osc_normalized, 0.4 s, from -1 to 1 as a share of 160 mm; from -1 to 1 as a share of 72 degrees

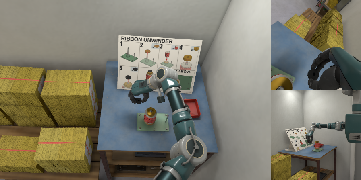R 625 -234 934, 2 0 -100, 5 100 0, 22, tips 15 26 124, 23 63 125, 6 62 125, -10 41 57, -22 41 52. Base. Camera 87 -192 1821, 56 -2 -83, 1 -100 4

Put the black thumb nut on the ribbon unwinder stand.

[-0.165, -0.239, 0.241, -0.002, -0.004, 0.342, 0.84, 0.000, 0.000, 0.000, 0.000, 0.000, 0.000, 0.000, 0.000, 0.000, -0.002, 0.008, -0.003, -0.003, 0.008, -0.007, 0.000, 0.000, 0.000]
